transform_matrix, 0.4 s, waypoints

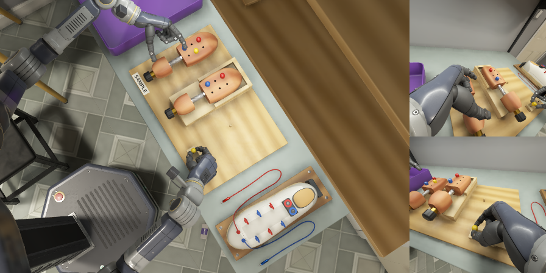R 496 -50 55, 2 62 -78, 100 -3 0, 2, tips 15 35 124, 16 61 125, 7 44 63, -10 41 57, -22 41 52. L 598 239 136, -14 -80 -58, -98 18 -1, 59, tips 15 4 125, 15 -97 125, 6 -44 74, -10 -40 66, -21 -39 60. Base. Camera 421 -196 1329, 10 13 -99, 83 -56 1
right matrix: 0.024 0.999 0.024 0.496 0.781 -0.034 0.624 -0.050 0.624 0.003 -0.781 0.055; gripper: 0.002; thumb: 0.015 0.035 0.124; index: 0.016 0.061 0.125; middle: 0.007 0.044 0.063; ring: -0.010 0.041 0.057; little: -0.022 0.041 0.052
left matrix: -0.107 -0.984 -0.141 0.598 -0.567 0.177 -0.804 0.239 0.817 -0.006 -0.577 0.136; gripper: 0.059; thumb: 0.015 0.004 0.125; index: 0.015 -0.097 0.125; middle: 0.006 -0.044 0.074; ring: -0.010 -0.040 0.066; little: -0.021 -0.039 0.060
base: 0.000 0.000 0.000

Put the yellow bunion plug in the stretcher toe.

right matrix: 0.024 0.999 0.023 0.538 0.781 -0.033 0.623 -0.023 0.624 0.003 -0.782 0.084; gripper: 0.000; thumb: 0.016 0.045 0.121; index: 0.018 0.052 0.122; middle: 0.007 0.045 0.063; ring: -0.010 0.044 0.055; little: -0.021 0.041 0.052
left matrix: -0.106 -0.984 -0.141 0.599 -0.567 0.176 -0.805 0.239 0.817 -0.006 -0.577 0.136; thumb: 0.015 0.003 0.124
